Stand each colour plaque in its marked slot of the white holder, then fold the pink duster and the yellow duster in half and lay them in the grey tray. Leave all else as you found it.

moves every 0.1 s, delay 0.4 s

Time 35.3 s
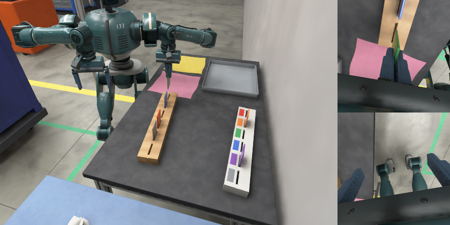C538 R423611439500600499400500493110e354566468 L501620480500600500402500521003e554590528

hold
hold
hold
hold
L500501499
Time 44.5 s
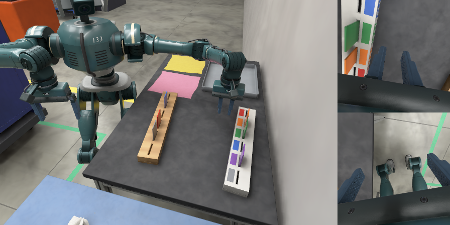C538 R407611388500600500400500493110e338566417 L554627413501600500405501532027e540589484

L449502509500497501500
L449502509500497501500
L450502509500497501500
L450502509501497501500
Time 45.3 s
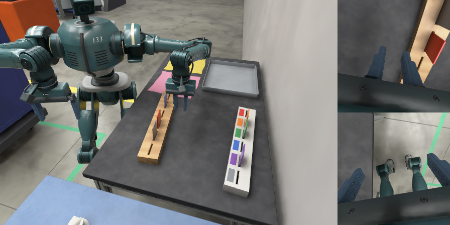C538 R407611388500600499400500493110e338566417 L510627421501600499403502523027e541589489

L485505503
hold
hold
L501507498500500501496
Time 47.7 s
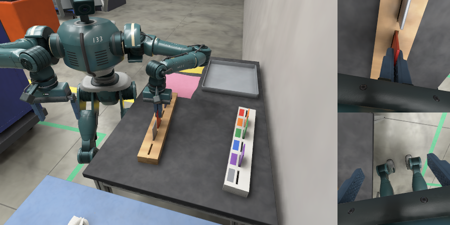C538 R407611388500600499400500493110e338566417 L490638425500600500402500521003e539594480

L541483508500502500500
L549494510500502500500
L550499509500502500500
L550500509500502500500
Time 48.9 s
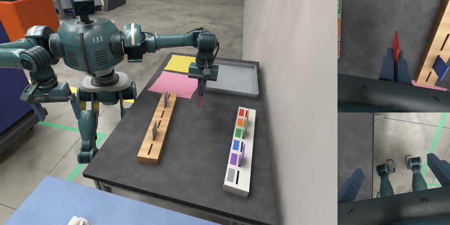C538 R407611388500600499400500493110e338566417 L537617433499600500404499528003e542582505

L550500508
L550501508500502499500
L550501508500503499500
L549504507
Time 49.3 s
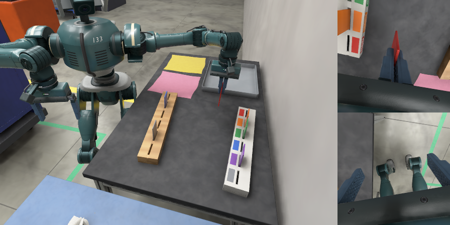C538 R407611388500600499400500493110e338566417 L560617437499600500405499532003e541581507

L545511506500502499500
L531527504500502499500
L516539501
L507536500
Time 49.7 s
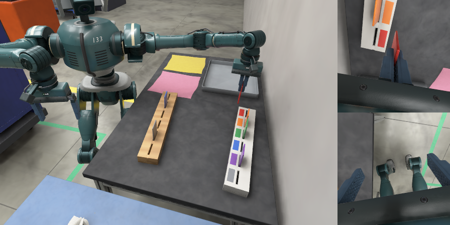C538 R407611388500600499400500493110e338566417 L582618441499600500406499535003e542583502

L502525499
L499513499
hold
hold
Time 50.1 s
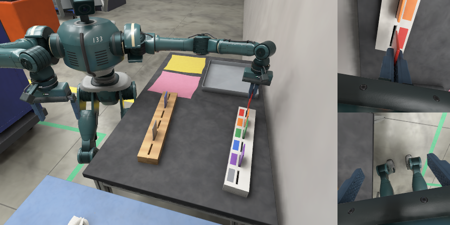C538 R407611388500600499400500493110e338566417 L594630443499600500407499537003e542586495

L500500500
hold
L500501499
L500503499
L500506500
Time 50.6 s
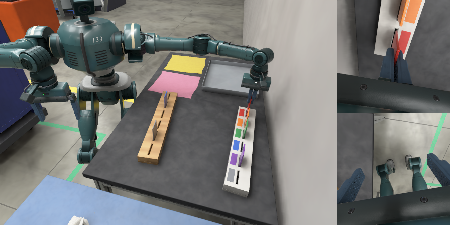C538 R407611388500600499400500493110e338566417 L594635443500600500407500537003e542587496

L500508500
L500511500
L500513500
L500511500
L500509500
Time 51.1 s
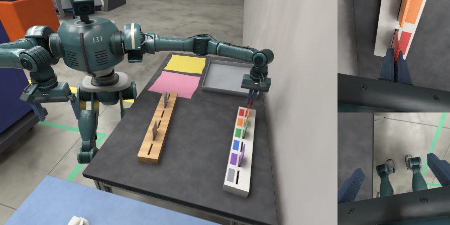C538 R407611388500600499400500493110e338566417 L594637443500600500407500537003e542587496

L500506500
L500503500501500500515
hold
hold
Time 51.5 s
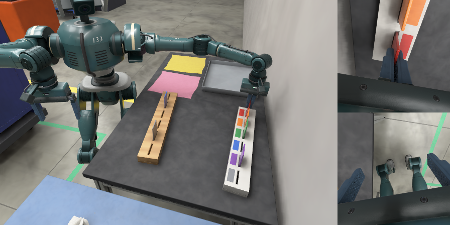C538 R407611388500600499400500493110e338566417 L594642443500600500407500537003e542587496

hold
hold
hold
hold
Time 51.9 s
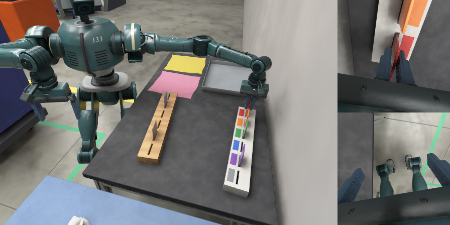C538 R407611388500600499400500493110e338566417 L594643443500600501407499537014e542588496

hold
hold
L500488500500500500503
L499475500500500500510
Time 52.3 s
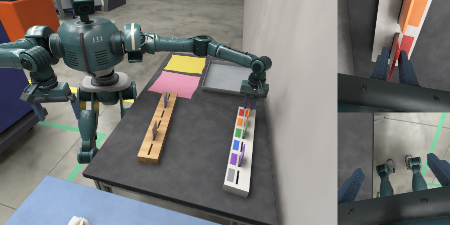C538 R407611388500600499400500493110e338566417 L594643443500600501407499537018e542588496

L494464500
L485459499500499500500
L469472497500498500500
L454490496500498500500
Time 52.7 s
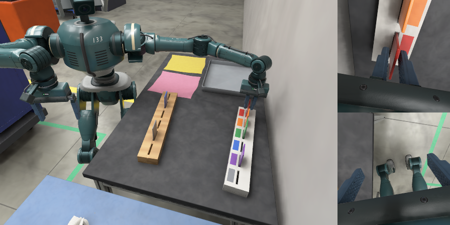C538 R407611388500600499400500493110e338566417 L594641443500600501407499537020e542588496

L446500495500498500500
L444502495500497501500
L443503495500497501500
L444502495500497501500
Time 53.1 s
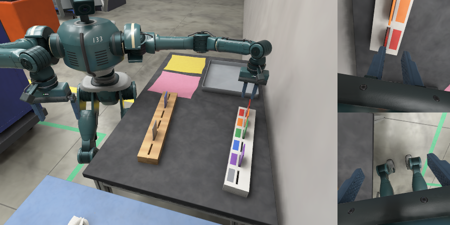C538 R407611388500600499400500493110e338566417 L587626442500600501406500535028e542584500

L444502495500497501500
L445502495500497501500
L445502494500497501500e501504497
L444502494e503510492
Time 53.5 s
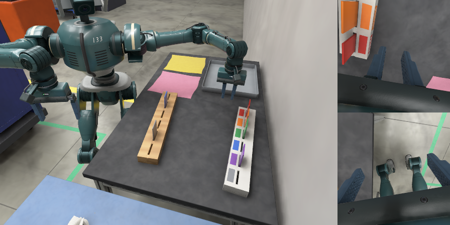C538 R407611388500600500400500493110e338566417 L563626439501600501405501532028e540578511

L445502494500498501500e503511488
L445501494500497501500
L444502494500497501500
L445501494500497501500
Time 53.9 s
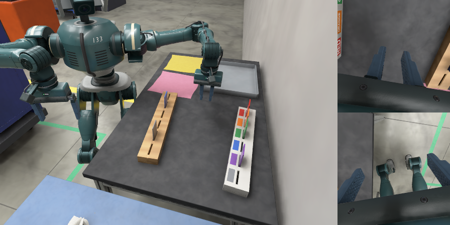C538 R407611388500600499400500493110e338566417 L539627437501600501404501527028e540577512

L445501494
L447501494500498501500
L458500496
L472500497
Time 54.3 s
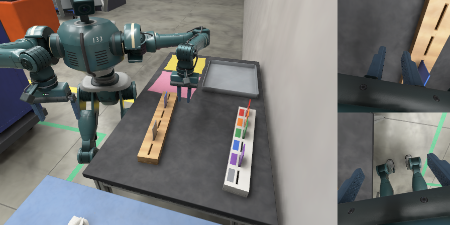C538 R407611388500600499400500493110e338566417 L514627435500600500403500524028e542582505

L486500499500500500500
L495501500
hold
hold
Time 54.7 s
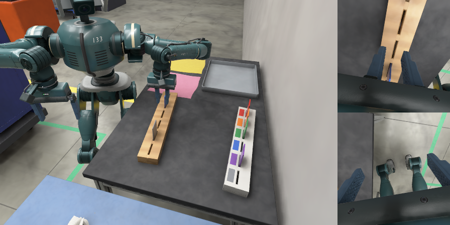C538 R407611388500600499400500493110e338566417 L493627433500600500402500521028e541590488

hold
hold
B495502500
B484506500
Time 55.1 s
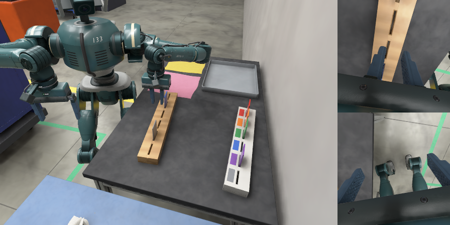C538 R407611388500600499400500493110e338566417 L489628433500600500402500521028e540592484

B470512500
L501499502 B458516500
B453518500
B455518501
B464514501
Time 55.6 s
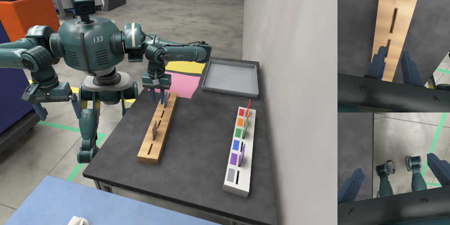C538 R408611391501600500400501493110e339566420 L489628435500600501402500521028e541592487

B478508500
hold
hold
hold
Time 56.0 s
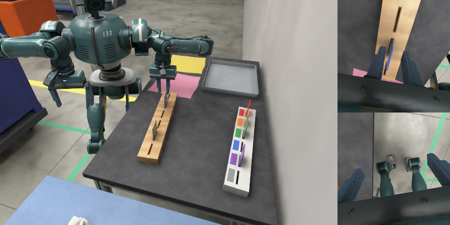C538 R414611411500600499400500493110e345566439 L496627456500600500402500521028e547592507

hold
hold
hold
L500506500500500500497
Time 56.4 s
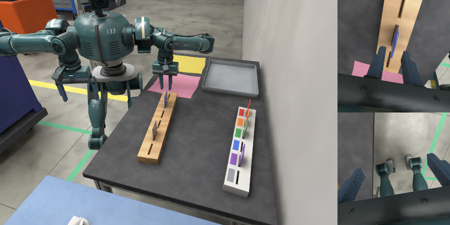C538 R416611417500600499400500493110e347566445 L497627461500600500402500521028e549592513

L499513501
L499518501500500500496
L499520501500500500493
L500521501
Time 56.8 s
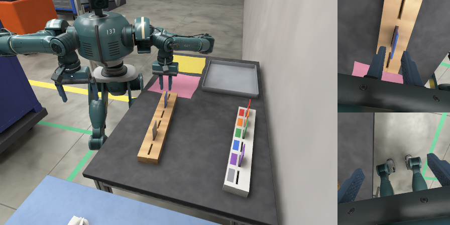C538 R416611416500600499400500493110e347566445 L497628461500600500402500521028e549592512

L500521500500500500497
L500519500
L500515500
L500508500
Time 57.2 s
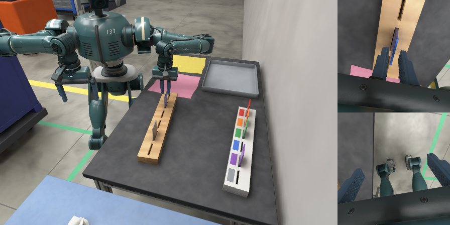C538 R416611416500600499400500493110e347566445 L497635461500600501402500520018e549593514

hold
hold
L500500500500500500485
hold
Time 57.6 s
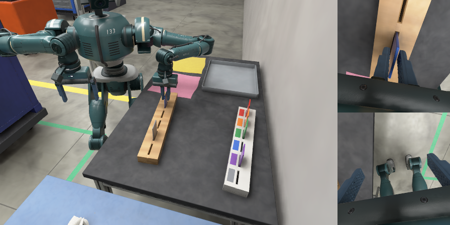C538 R416611416500600499400500493110e347566445 L497643462500600501402500521015e549594515

hold
hold
L500498500
L500491500
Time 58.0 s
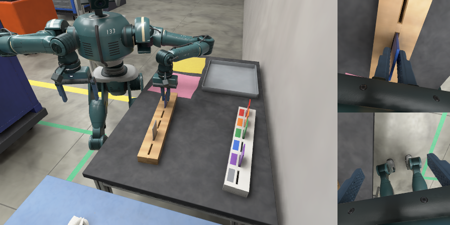C538 R416611416500600499400500493110e347566445 L497644462500600501402500520009e549594516

L500482500
L500472500
L500465500
L500458500
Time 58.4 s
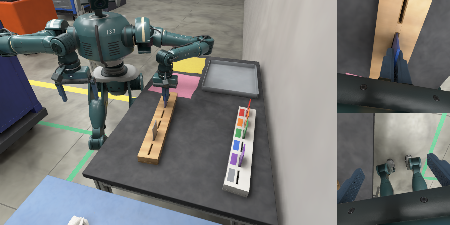C538 R416611416500600499400500493110e347566445 L497643462500600501402500520003e549594516

L500456500500500500500
L500464500
L500476500e500493493
L500488500
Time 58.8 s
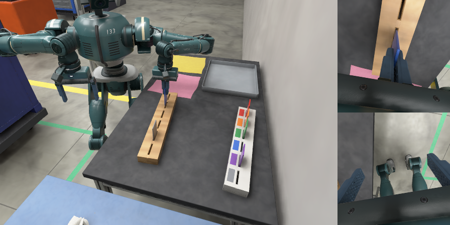C538 R416611416500600499400500493110e347566445 L497632461500600500402500520003e549593514

hold
hold
hold
hold
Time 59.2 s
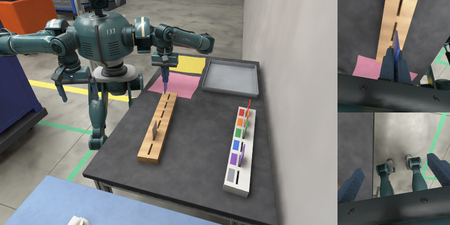C538 R416611416500600499400500493110e347566445 L497616461500600500402500521003e548590509

hold
hold
L500501499
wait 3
B504499500
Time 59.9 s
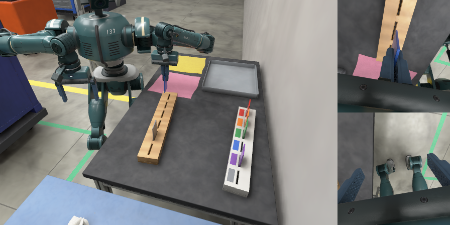C538 R416611416500600499400500493110e347566445 L497615461500600500402500520003e548590508

B513495500
B525490500
B537486500
B546483500
L500500499 B553480501
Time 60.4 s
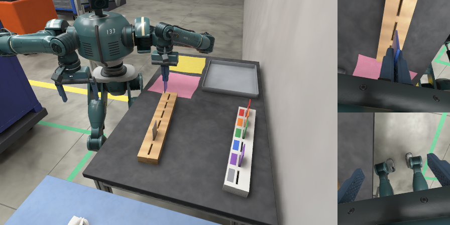C538 R416611416500600499400500493110e347566445 L497616461500600500402500521003e548590508

B556479501
B557479501
B553480500
B546482500
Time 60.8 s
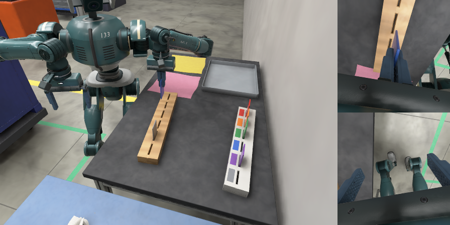C538 R411611401500600499400500493110e342566429 L493616446500600500402500520003e543590493

B537486500
B526490500
B513495500
hold
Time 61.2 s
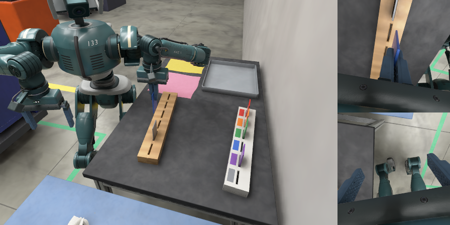C538 R404611375500600500400500493110e335566404 L485616420500600501402500520003e536590468

hold
hold
hold
hold
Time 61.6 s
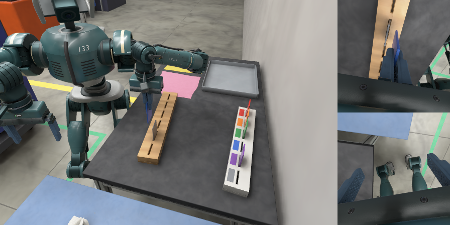C538 R400611363501600500400501493110e331566391 L481616407500600501402500520003e532590455

hold
L510500498
L521500496500501500500
L534500494500502500500
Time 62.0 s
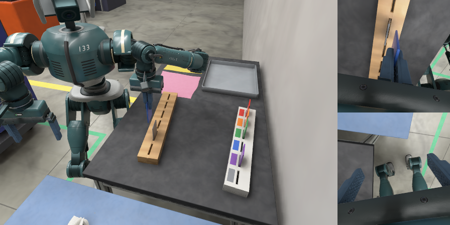C538 R400611363500600499400500493110e331566392 L482616408500600500402500520003e532590456

L543499492500503500500
L548499491500503500500
L549500491
L549500491500502499500
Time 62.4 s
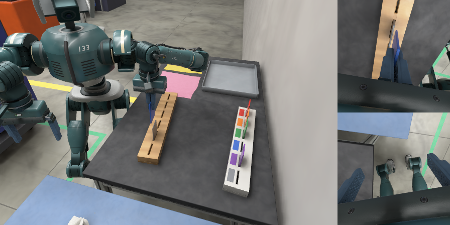C538 R400611363500600499400500493110e331566392 L486616407500600501402500521003e533589459

L549499490500503499500
L549499490499503500500
L549500490499503500500
L549500491500503499500
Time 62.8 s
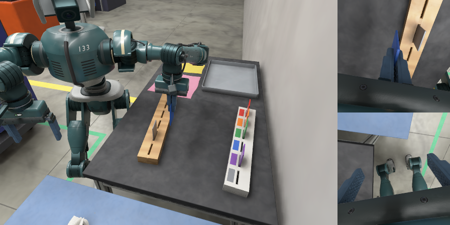C538 R400611363500600499400500493110e331566392 L506616403499600501403499524003e534587468

L549500490500502499500
L549500490500502499500
L549500490500503499500
L549499489499503499500
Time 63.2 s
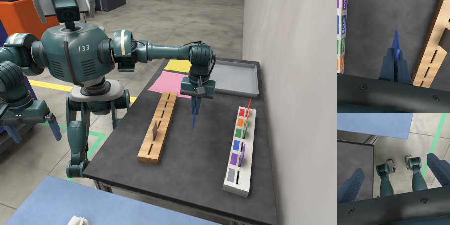C538 R400611363500600499400500493110e331566392 L528615399499600500404499529003e534586469

L548500489499502499500
L547506489500502499500e493495471
L543514490500503499500e492493470
L528528493
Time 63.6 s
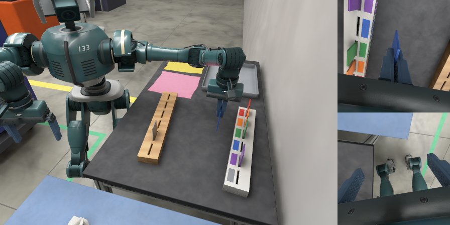C538 R400611363500600499400500493110e331566392 L550616395499600501405499532003e534588463

L512539496
L504536498
L501524498
L500511499
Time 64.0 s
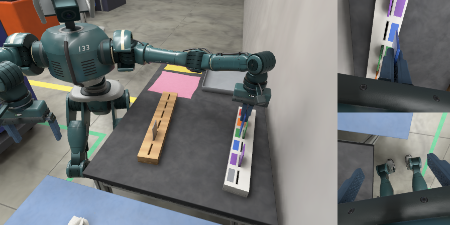C538 R400611363500600499400500493110e331566392 L570619391499600500407499536003e531587450

hold
L499500500
hold
L500500500
